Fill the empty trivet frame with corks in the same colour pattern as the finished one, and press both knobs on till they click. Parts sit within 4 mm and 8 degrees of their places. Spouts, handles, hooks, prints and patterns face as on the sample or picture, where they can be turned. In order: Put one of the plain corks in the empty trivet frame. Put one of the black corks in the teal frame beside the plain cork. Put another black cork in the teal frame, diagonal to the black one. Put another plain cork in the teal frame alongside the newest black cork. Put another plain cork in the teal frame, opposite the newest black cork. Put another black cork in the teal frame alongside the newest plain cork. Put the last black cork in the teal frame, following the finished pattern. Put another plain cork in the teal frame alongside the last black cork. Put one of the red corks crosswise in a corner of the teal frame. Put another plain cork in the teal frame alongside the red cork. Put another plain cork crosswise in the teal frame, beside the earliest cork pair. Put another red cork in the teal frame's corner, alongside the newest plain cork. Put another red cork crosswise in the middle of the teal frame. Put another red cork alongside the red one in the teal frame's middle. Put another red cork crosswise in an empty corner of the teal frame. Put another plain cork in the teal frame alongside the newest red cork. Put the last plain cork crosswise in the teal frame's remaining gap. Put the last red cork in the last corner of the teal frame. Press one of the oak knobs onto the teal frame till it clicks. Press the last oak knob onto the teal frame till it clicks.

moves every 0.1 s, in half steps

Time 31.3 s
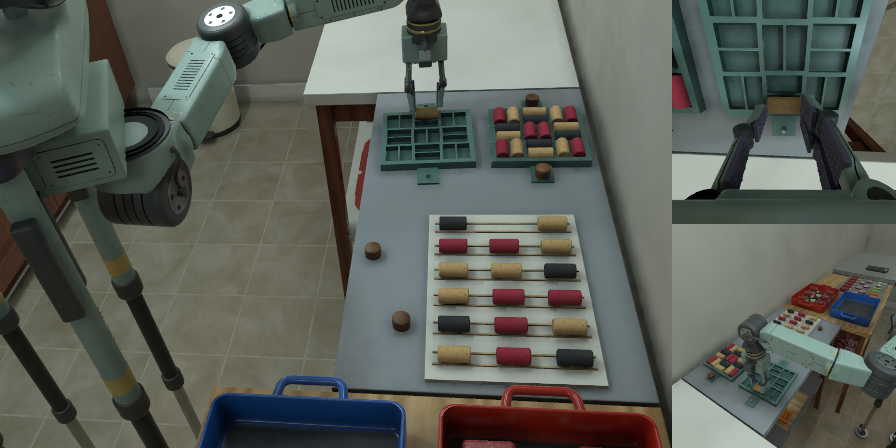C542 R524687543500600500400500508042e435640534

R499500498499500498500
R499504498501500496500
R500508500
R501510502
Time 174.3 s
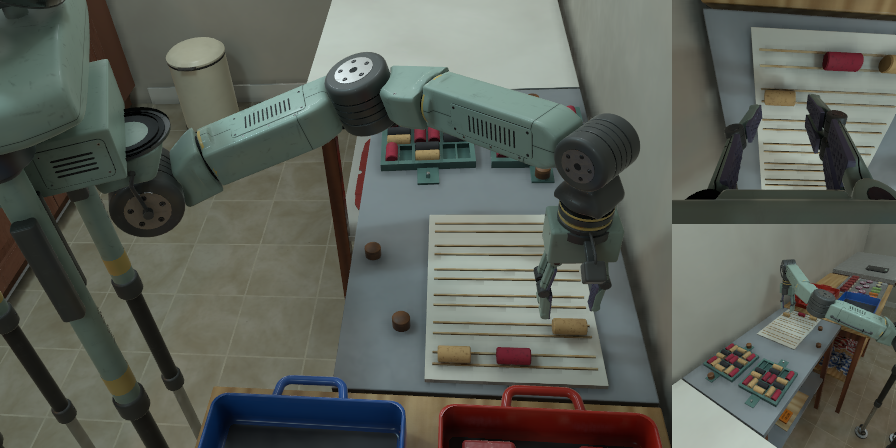C542 R560684402500600501400500509054e495634464

R505516496
R502510501
R501504502500500500500
hold
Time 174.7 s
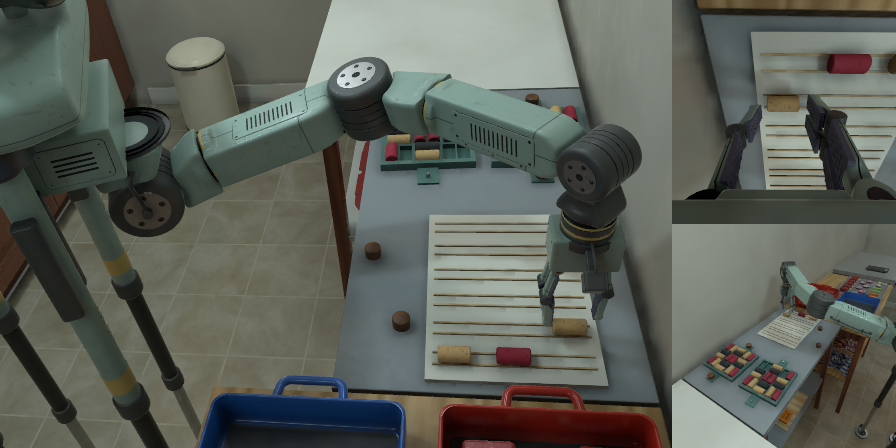C542 R560686401500600501401500512054e496636463

R500500500
hold
R500502500
R502508501
R502516501
R502520501
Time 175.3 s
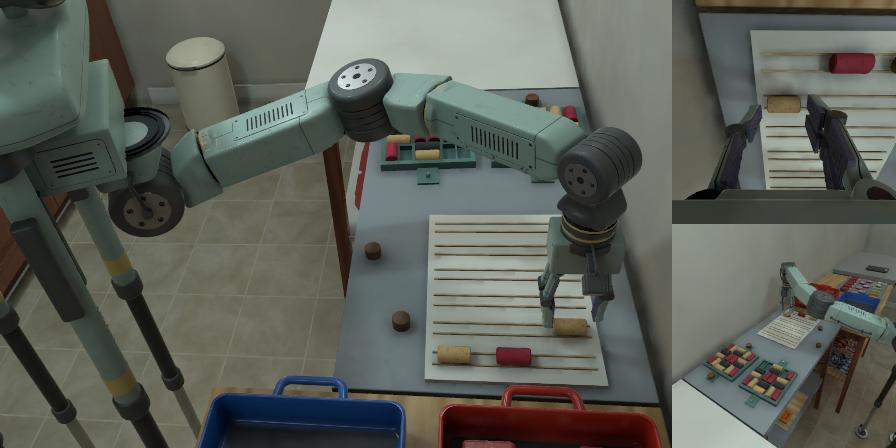C542 R561688401500600501401500512054e496636464

R501520502
R501516502
R500510500
hold
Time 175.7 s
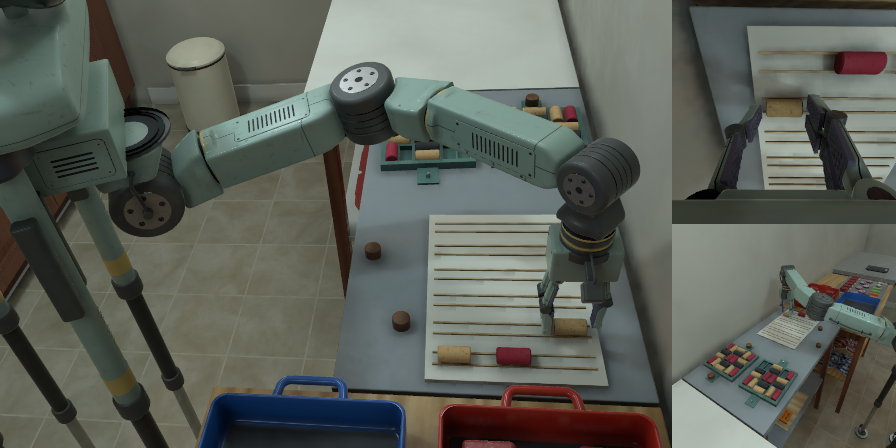C542 R561691402500600501401500512054e496638464

R500502500
R500500500500500500487
R500500500
hold
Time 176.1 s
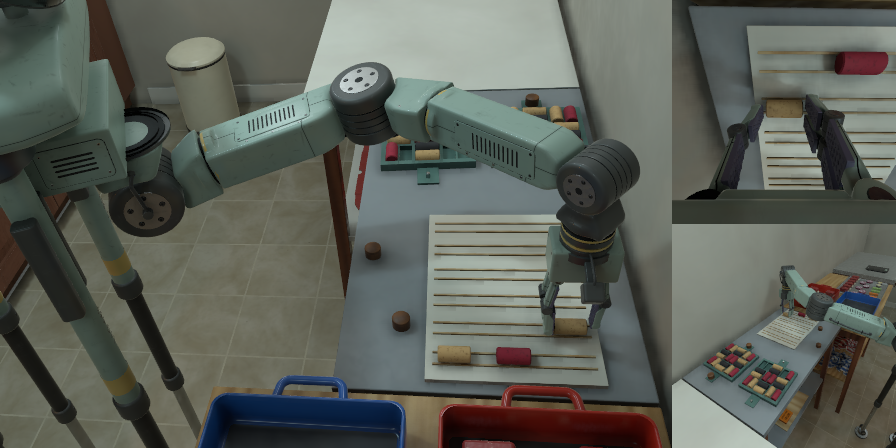C542 R561691402500600501401500512047e496638464

hold
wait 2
R500498500500500500495
R500486500500498500500
R499468502500492500500
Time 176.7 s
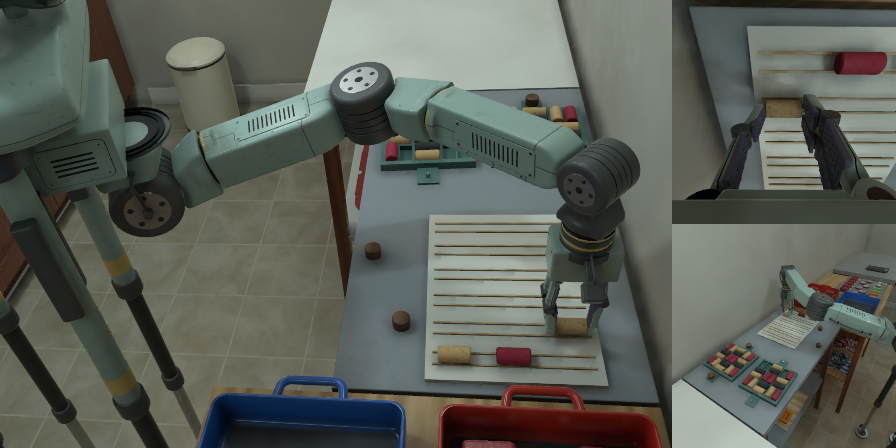C542 R561691402500600501401500512045e496638464

R492448517500482500500
R484438538500474500500
R472452567498466501500
R460472591500462500500
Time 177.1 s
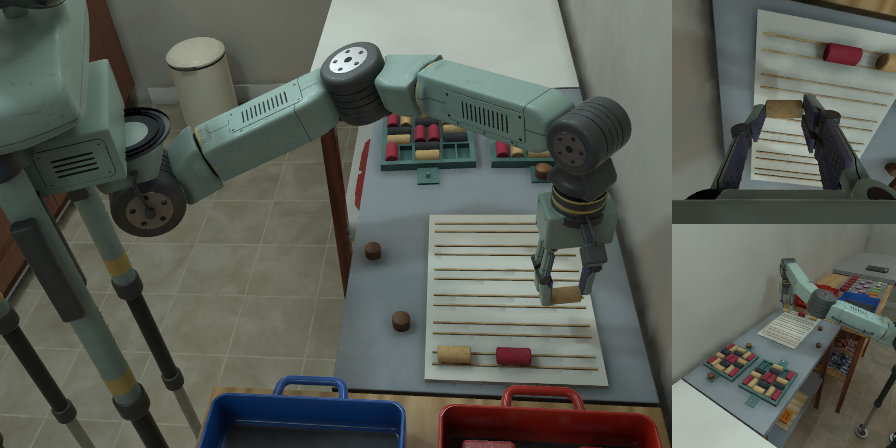C542 R558679409501600500400501493045e493631471

R454490605500460500500
R452496608501458502500
R453500610499458502500
R454502607499460502500
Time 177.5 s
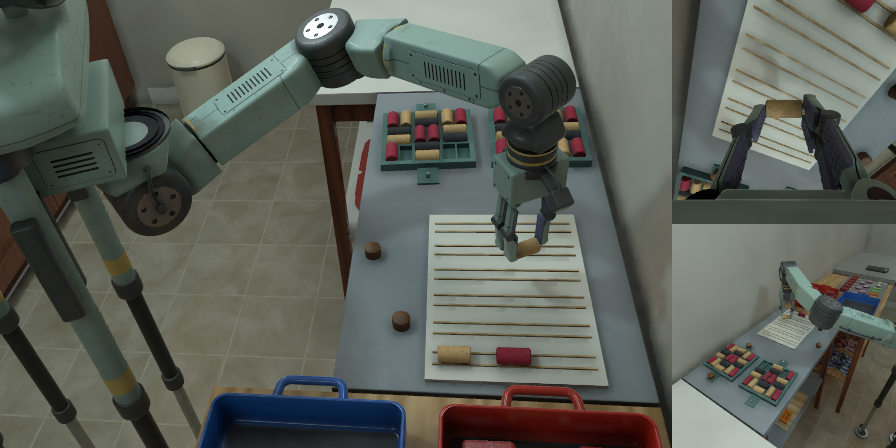C542 R548678431501600500407501464045e483628493

R454500605501460502500
R452500608501460502500
R453500610501458502500
R454502607501458502500
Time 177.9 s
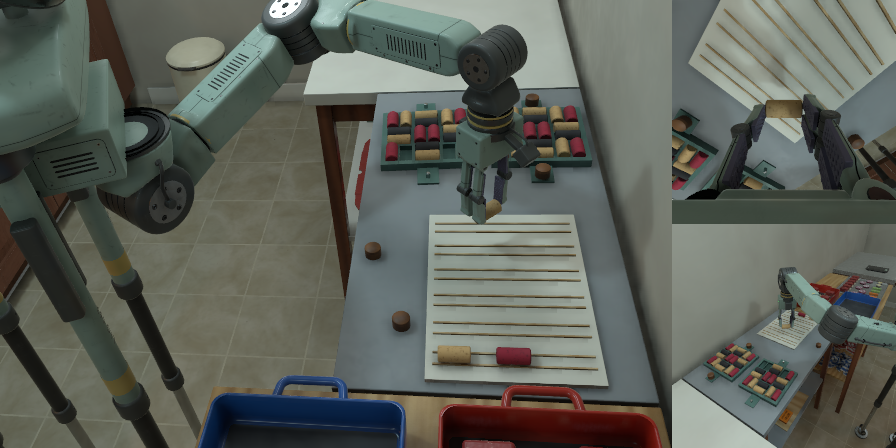C542 R538678454501600500421501439045e468626511

R454500605501460502500
R454500605500460500500
R452500608500460500500
R456500605501460502500
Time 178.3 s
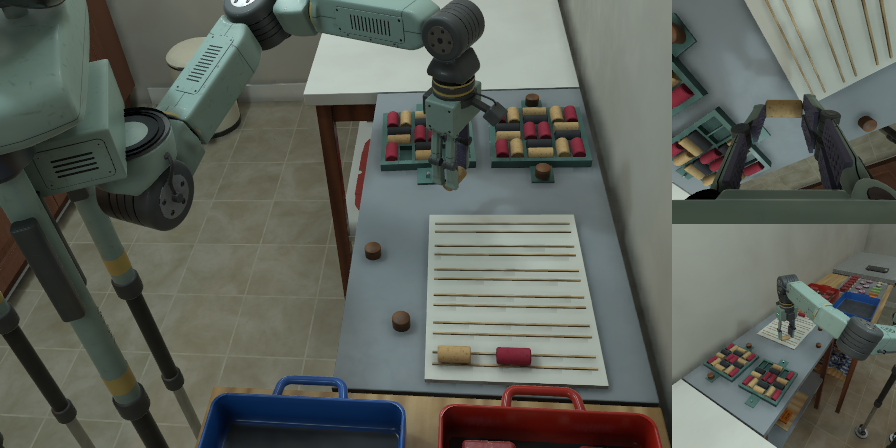C542 R528678476501600500442501418045e451625523

R456500605501460502500
R456500605500460500500
R454502605500460500500
R455504603501462502500
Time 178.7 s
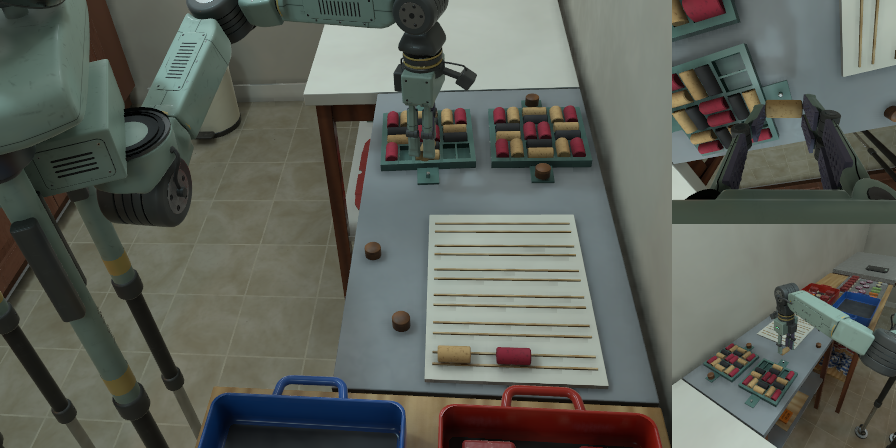C542 R519678498501600500469500405045e434624530

R461514588501466502500
R470524569500470500500
R483528541502480499500
R493528519502488499500
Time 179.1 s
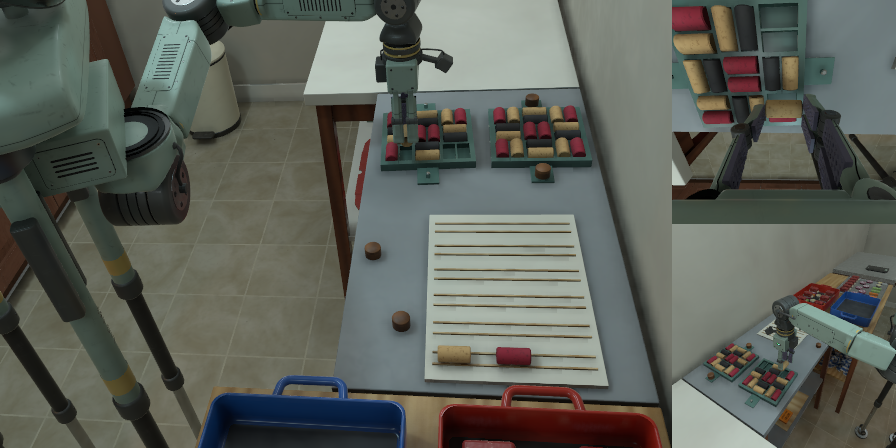C542 R512682513501600500490500401045e424626533

R499520502500494500500
R500512500
hold
hold
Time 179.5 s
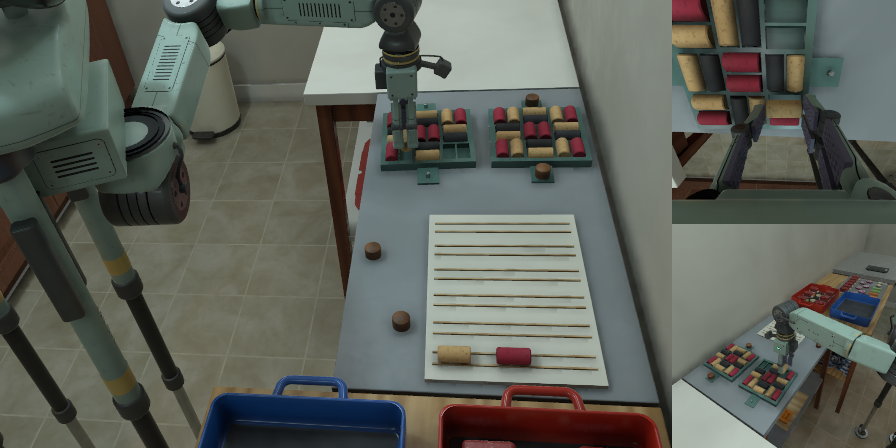C542 R512685514501600500492500400045e423627534

hold
R499508498
R498518499
R498522499
R498520501
